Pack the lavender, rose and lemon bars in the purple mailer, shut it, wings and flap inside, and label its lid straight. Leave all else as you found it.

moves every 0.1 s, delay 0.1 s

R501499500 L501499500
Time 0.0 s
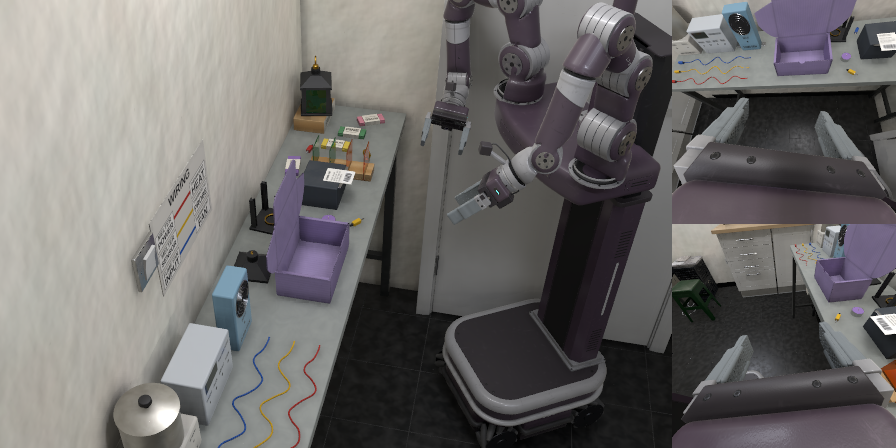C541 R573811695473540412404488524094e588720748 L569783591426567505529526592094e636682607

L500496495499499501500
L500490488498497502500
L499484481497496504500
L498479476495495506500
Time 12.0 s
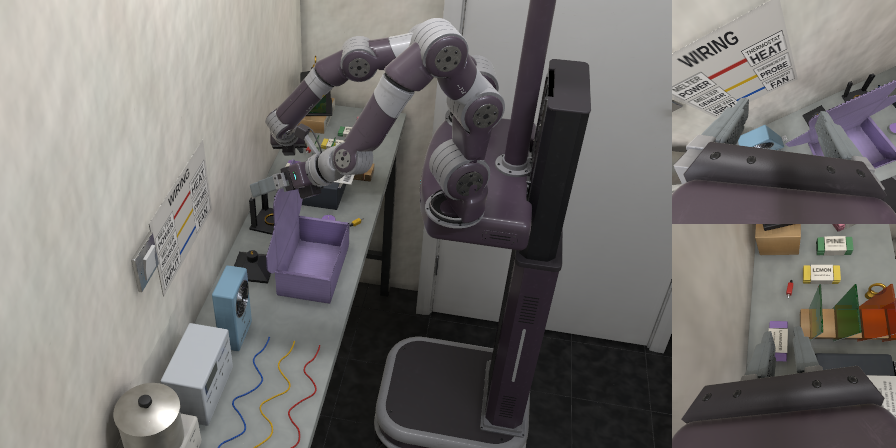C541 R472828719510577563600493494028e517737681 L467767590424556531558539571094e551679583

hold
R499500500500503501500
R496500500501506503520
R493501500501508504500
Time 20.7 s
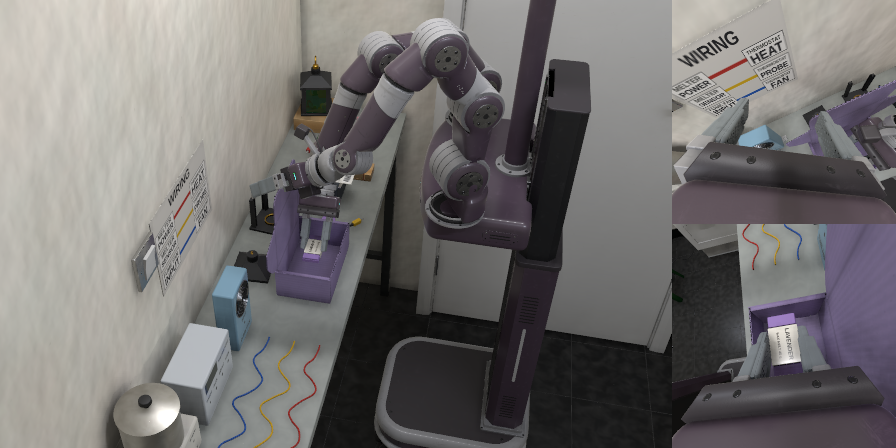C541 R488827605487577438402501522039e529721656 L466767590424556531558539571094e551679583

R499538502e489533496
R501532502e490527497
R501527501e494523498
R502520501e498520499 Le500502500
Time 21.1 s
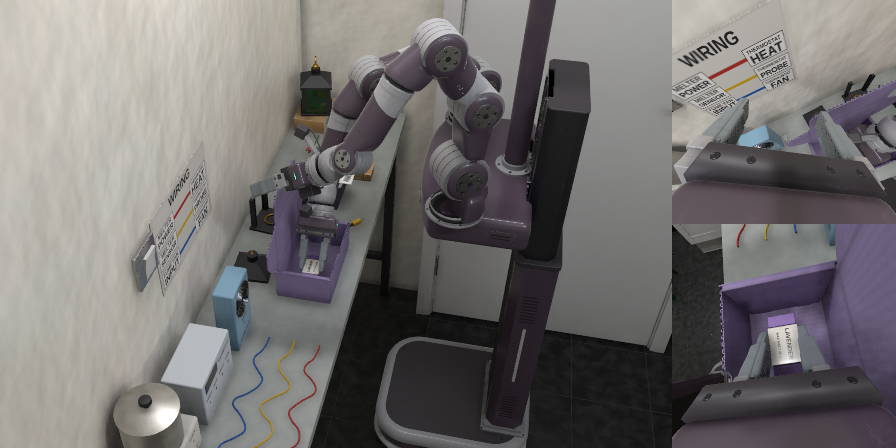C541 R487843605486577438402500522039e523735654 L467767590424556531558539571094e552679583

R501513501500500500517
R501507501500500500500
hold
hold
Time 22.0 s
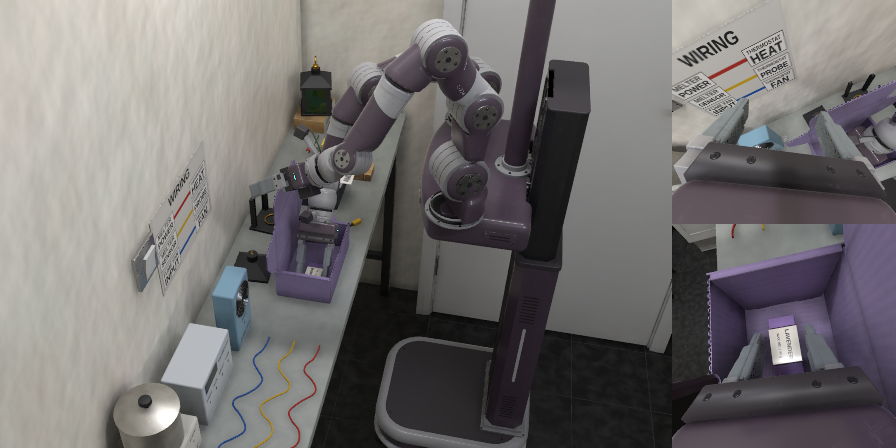C541 R487844606486577438402500522056e523739654 L466767590424556532558539571094e552679584

R502450501
R507453507501502498500
R512461513502504496500
R515471518503509495500
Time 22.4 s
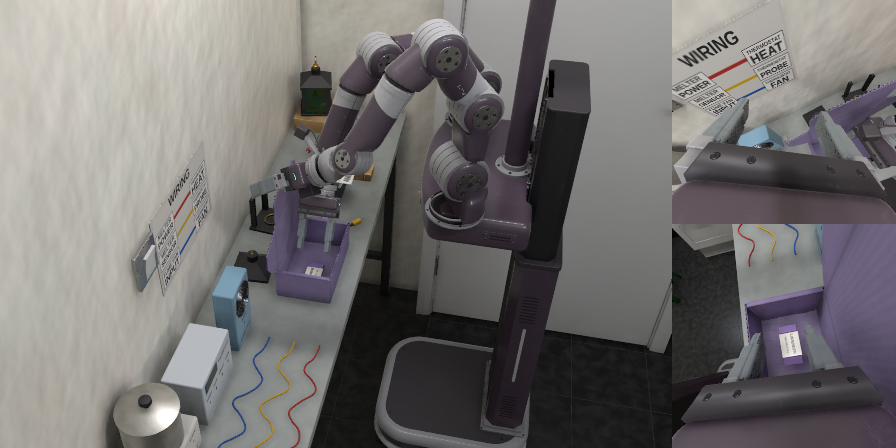C541 R490822609485578439403502526056e530717657 L467767590424556532558539571094e552679583

R518479523505514494500
R522481527507515493500
R524480530507515493500
R525479531507516493500
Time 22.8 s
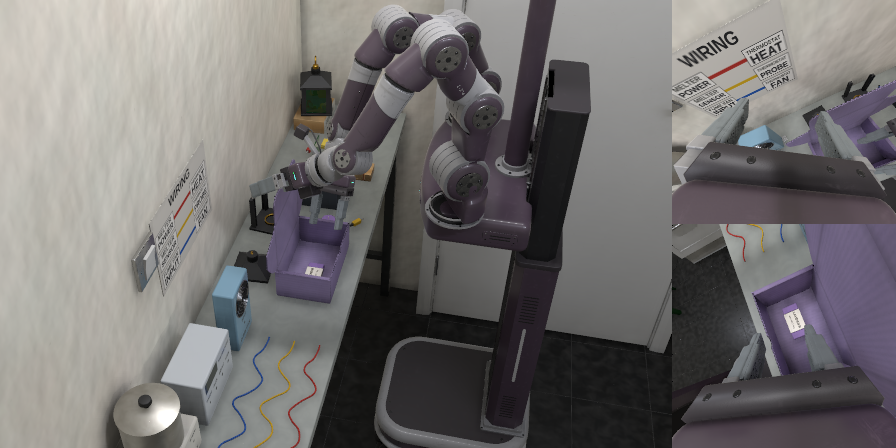C541 R497814618481584448411507544056e536707660 L467767590424556532558539571094e552679583

R526479532507516493500
R527479533507516494500
R527479533507517495500
R525480534506517496500
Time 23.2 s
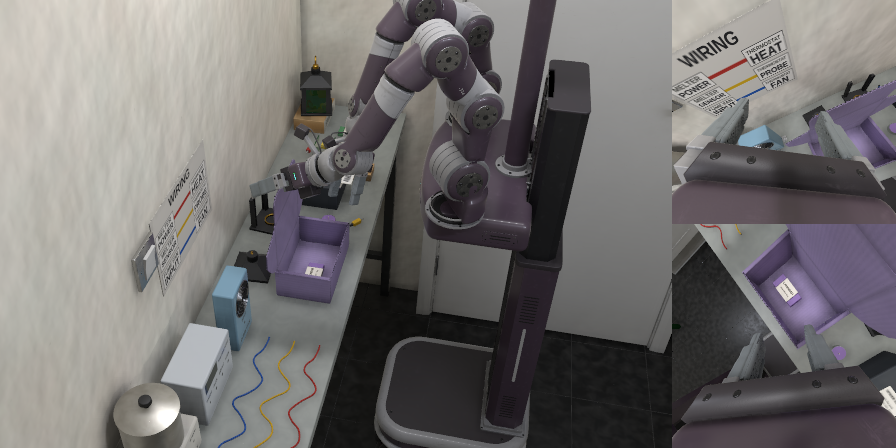C541 R508805633477590462425509566056e548693665 L467767590424556532558539571094e552679583

R524482535506518497500
R521486535506518498500
R518490535506518499503
R514494534506518499500
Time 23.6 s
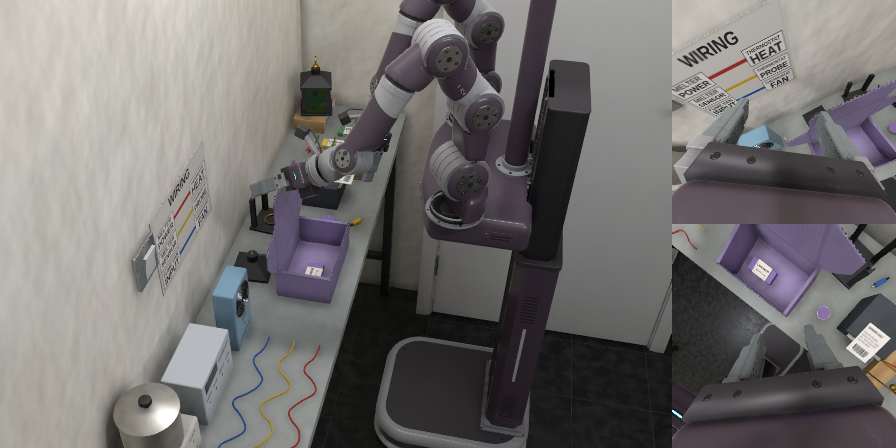C541 R518797650471593478449505586059e564682672 L467767590424556532558539571094e552679583

R512497534505519498500
R509499533505519498500
R507501533505519499500
R506504532505518497500
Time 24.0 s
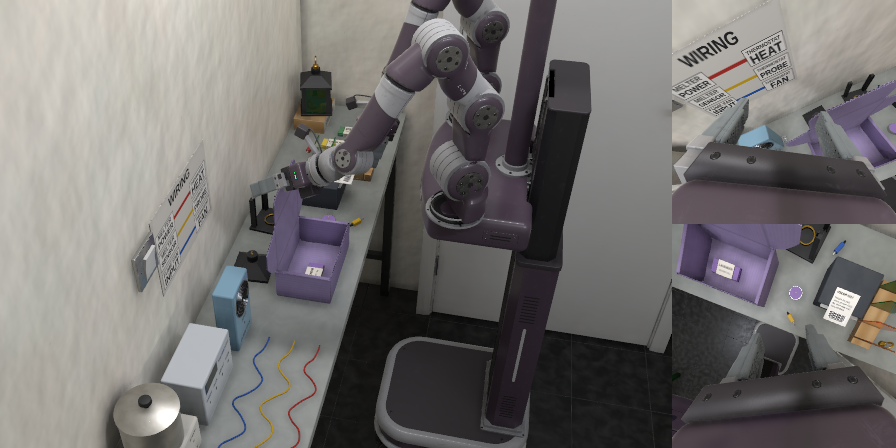C541 R521796662469595491472500596059e568680675 L467767590424556532558539571094e552679583

R506505530505517495503
R503506530505517496500
R501507531505518498500
R502507531505519499500
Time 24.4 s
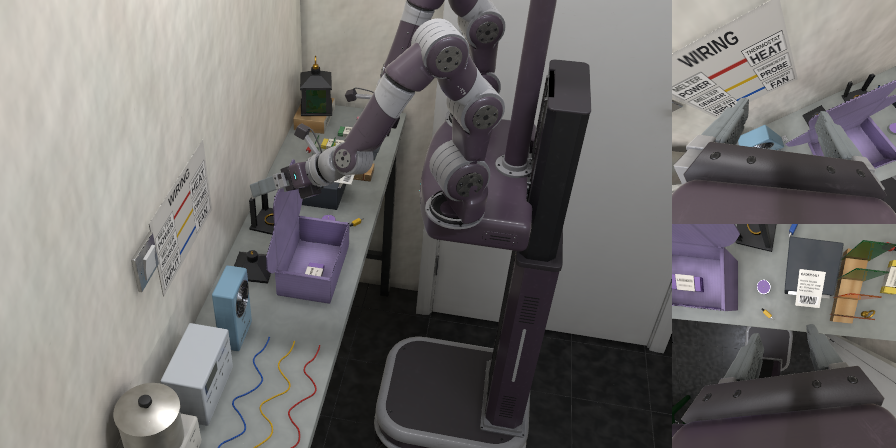C541 R523800677474596506501494600062e565680678 L467767590424556532558539571094e552679584

R503507531505519499503
R503507530505518497500
R503506529505517495500
R502507529505518496500
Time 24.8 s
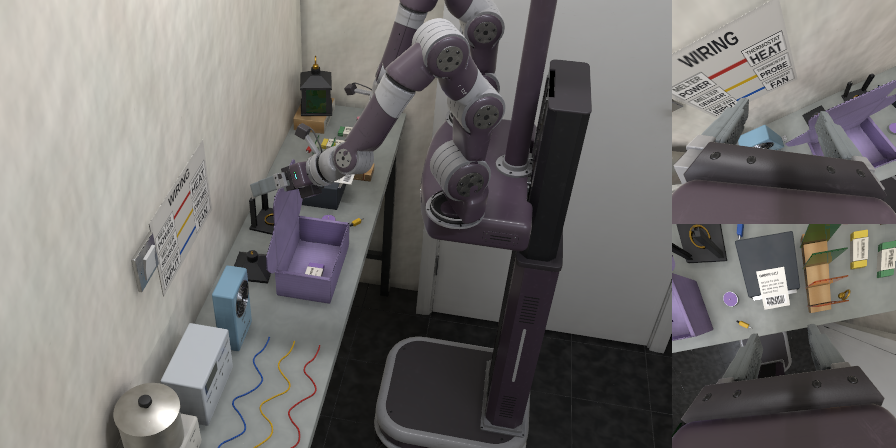C541 R524803689480597517525488596065e561682679 L467767590423556531558540571094e552679583

R502507530506519498503
R503507531506519499500
R503507530505518499500
R503506530505518499500
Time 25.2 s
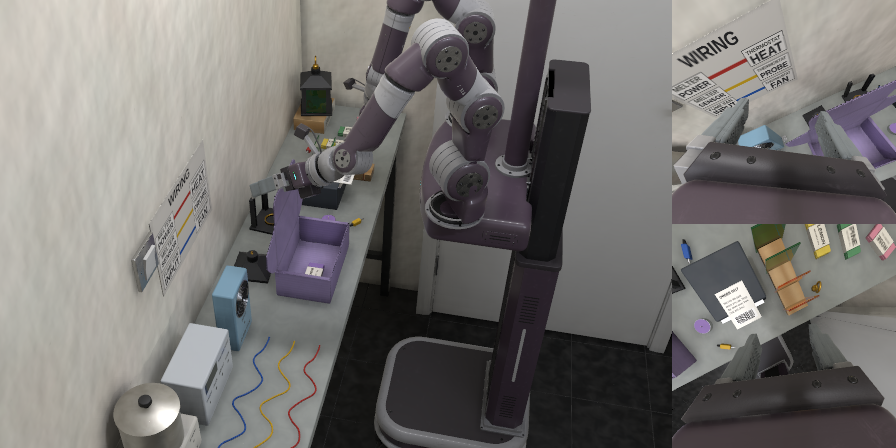C541 R524806702490596528550481584068e554686683 L467767590424556531558539571094e552679584

R502506530506518499503
R502507530506519499500
R503507530506519499500
R503507530506518501500
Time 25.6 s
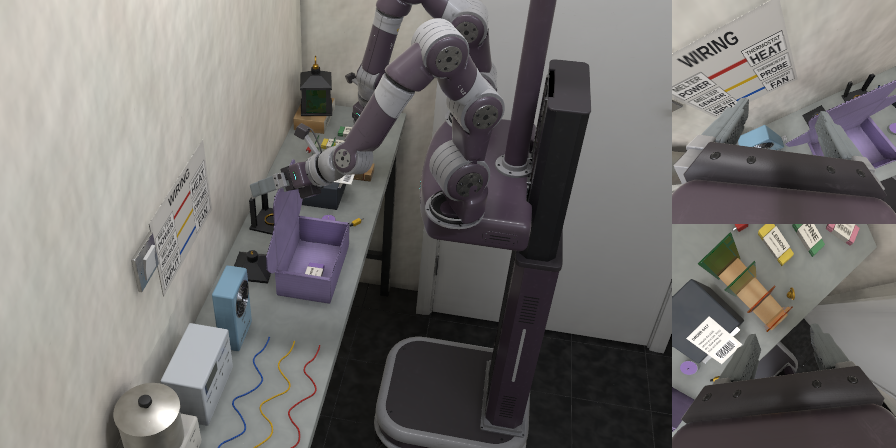C541 R525810717503593536573473563071e547692690 L467767590424556531558539571094e552679583

R503507530506518502503
R503506530506518502500
R503506530506518500500e493515514 Le499500500
R502507531507518501500
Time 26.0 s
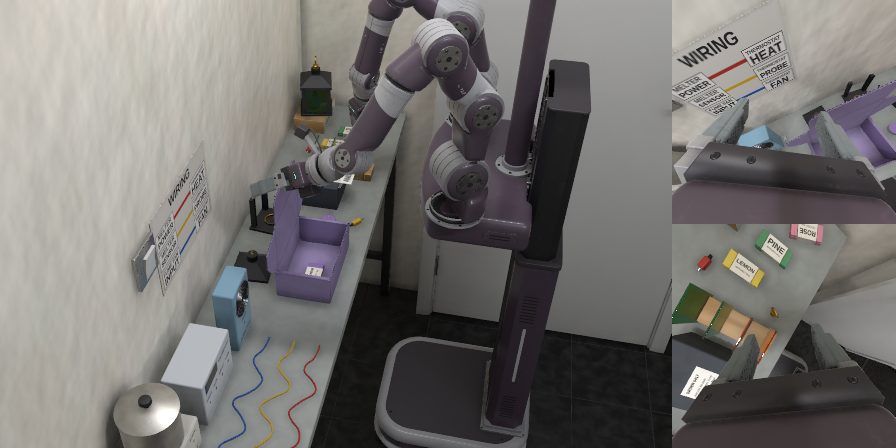C541 R526813728511591541586471542074e544696695 L467767590424556531558540571094e552679584

R502507530507517502503
R503507530507517502500
R503506530507517502500
R502507531507518503500
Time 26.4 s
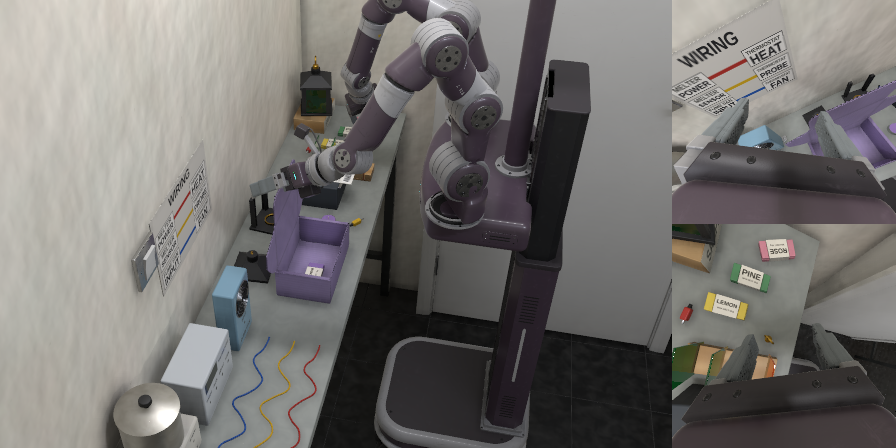C541 R527817743522587545595470511077e539704705 L467767590424556531558539571094e552679583

R502507531508518504503
R502507531508517503500
R502507530507517502500
R502507531507517503500
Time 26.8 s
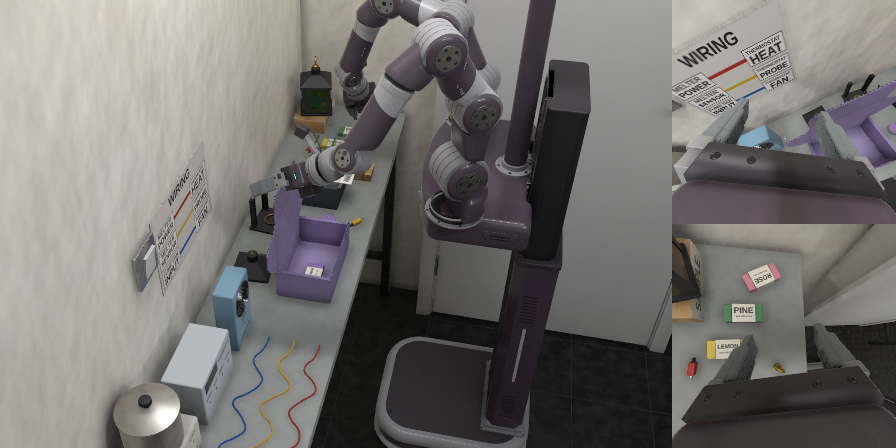C541 R527821755530583547596474486080e537710711 L467767590424556531558539571094e552679583

R503508531508517503503
R503507531508517503500
R502507531508517504500
R502508531508517504500
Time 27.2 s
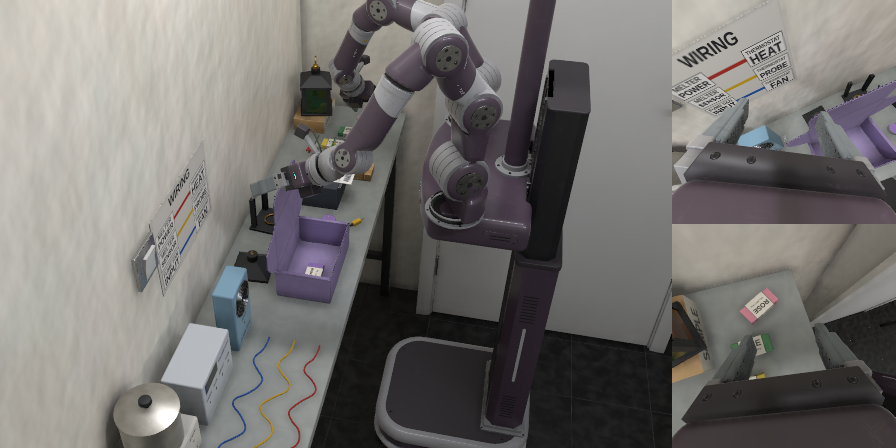C541 R528824769539580546589481459083e535719719 L467767590424556531558540571094e552679583

R502508530509517505504
R501507530509516505500
R501507529508515505500
R502506524507512505500
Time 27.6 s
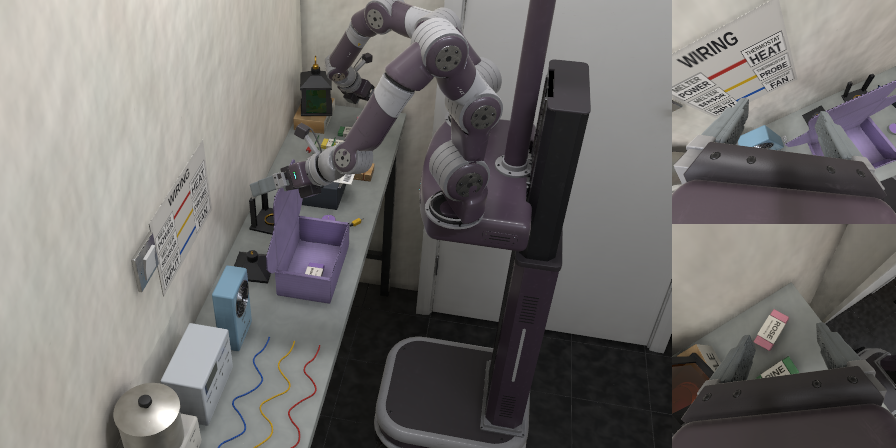C541 R528828783545578544576492436087e535729727 L467767590424556531558540571094e552679583

R501504517506509504500
R501501509503505502500
hold
R500498500501500500500
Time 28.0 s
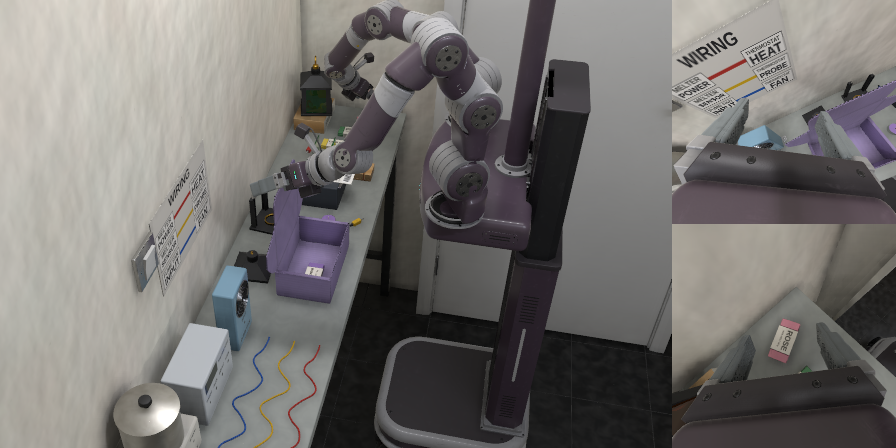C541 R529830789547577543568499427087e535735732 L467767590424556531558540571094e552679583

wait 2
R501499499
hold
R501504500
R502514503
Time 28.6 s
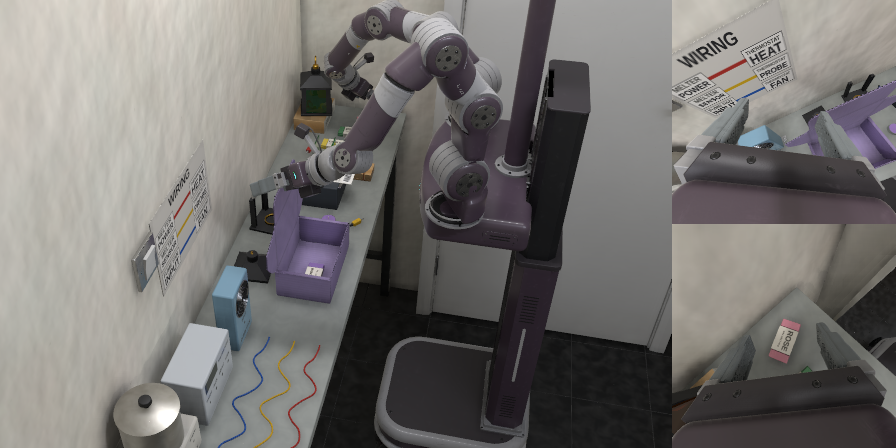C541 R529830789547577544568500427087e535736732 L467767590424556531558540571094e552679583

R503523505
R504529506500499500500
R504527506
R504522504
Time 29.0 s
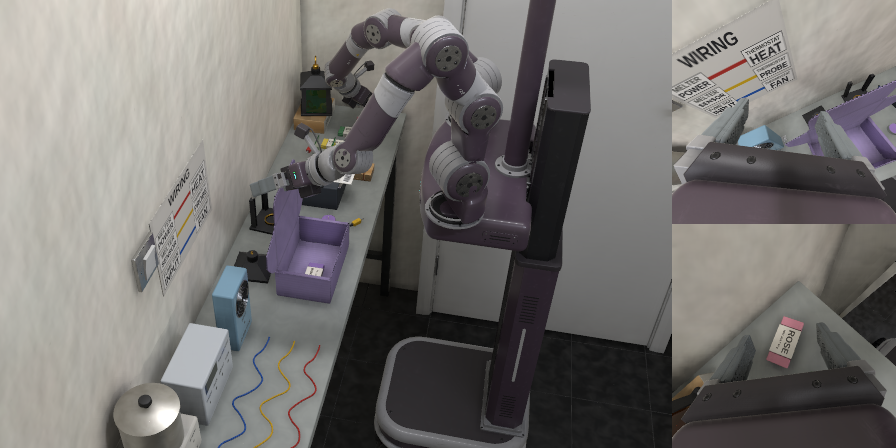C541 R529839791547577544569499427087e535744734 L467767590424556531558540571094e552679583

R503516503
R503513502
R502508501
hold
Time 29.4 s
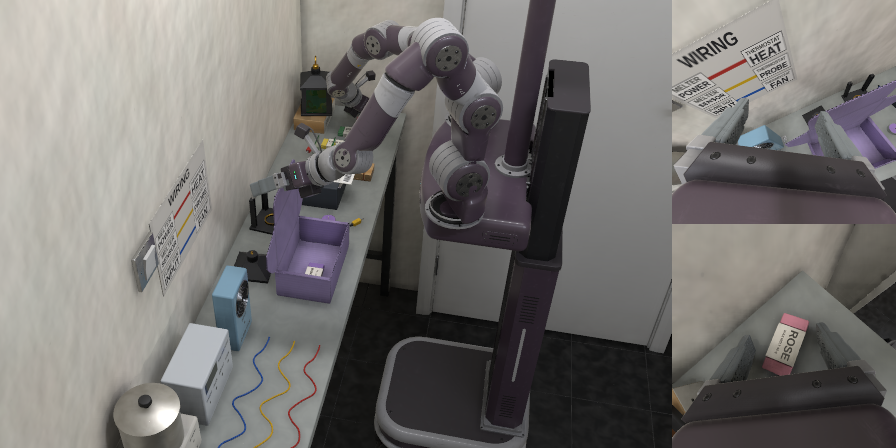C541 R531848793547577544569499427087e535753735 L467767590424556531558540571094e552679583

R501499499
hold
R501499499500500501460
R501499499500500500460
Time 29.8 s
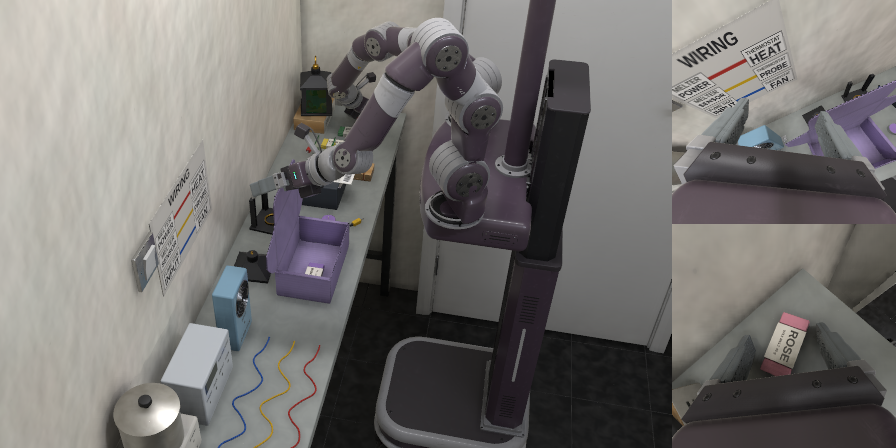C541 R531849793547577544569500428087e535752735 L467767590424556531558540571094e552679583

R501499499500500500460
R500499499500500500490
R500499500500500500490
hold
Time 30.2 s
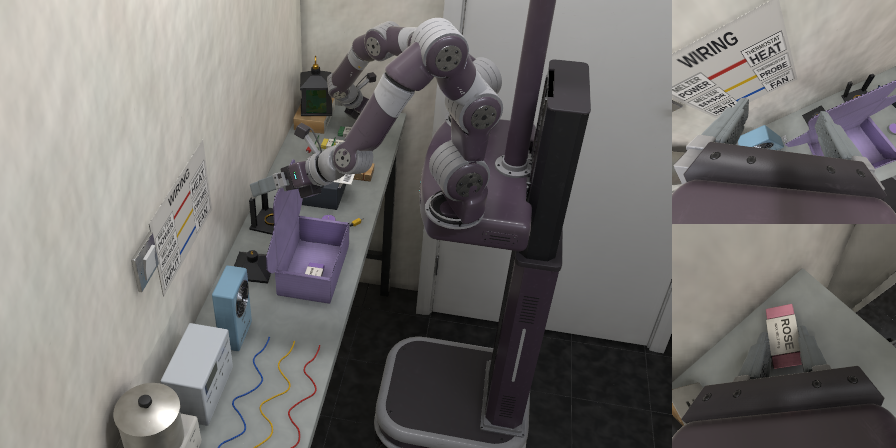C541 R531849793547577544569500428039e535752735 L467767590424556531558540571094e552679583

R501499499
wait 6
R500499498
hold
hold
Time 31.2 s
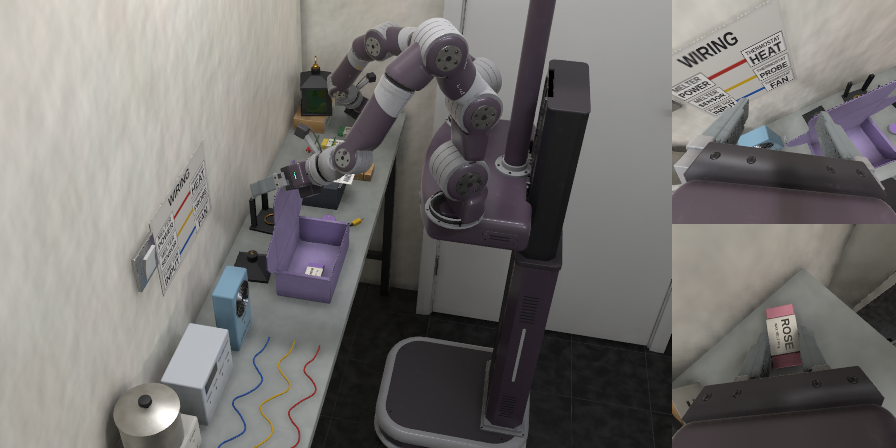C541 R531849793547577544569500428039e535752735 L467767590424556531558540571094e552679583

hold
R499485498
R497471495
R496464491
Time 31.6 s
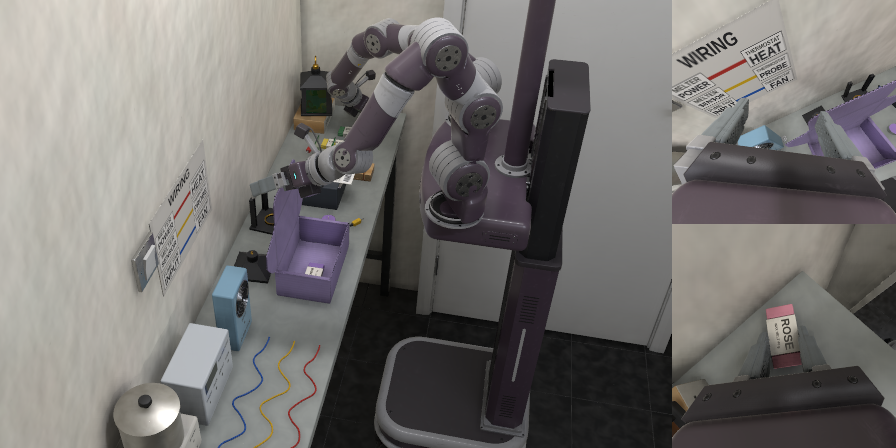C541 R530843792546577544569500428039e535746734 L467767591424556531558540571094e552679583

R496462487500499500500
R496470485498495498500
R497482483495490496500
R497487479493486495500
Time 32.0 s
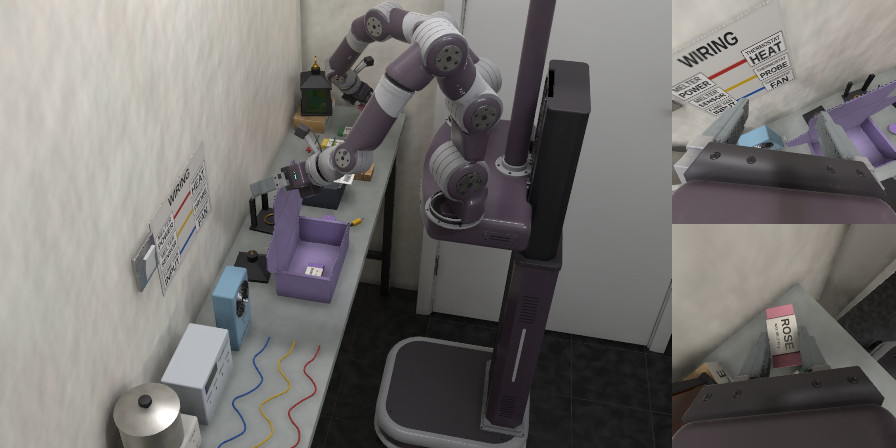C541 R528832787545577546574498432039e535736731 L467767590424556531558540571094e552679583

R498488474493484495500
R498488470493484496500
R498488469493483496500
R497488470493483496500
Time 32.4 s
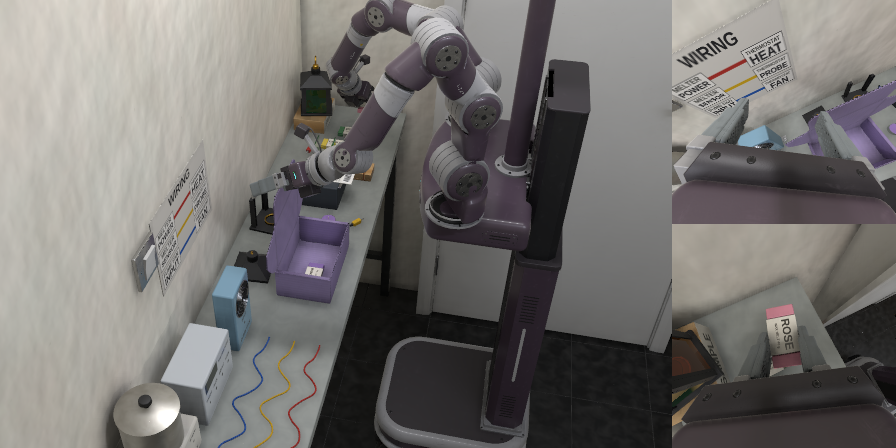C541 R526826774537579549589485456039e535723722 L467767590424556531558540571094e552679584

R497489470493483497500
R497489470493483497500
R497489469493483497500
R496488469494482498500
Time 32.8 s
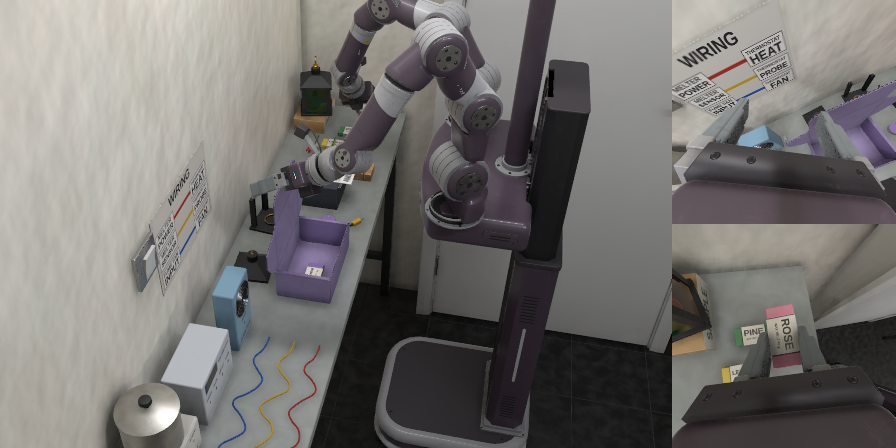C541 R525822762529582549595478480039e536716716 L467767590424556531558540571094e552679583

R496488469494482498500
R497489469494482498500
R497489470493482498500
R497489471493483498500
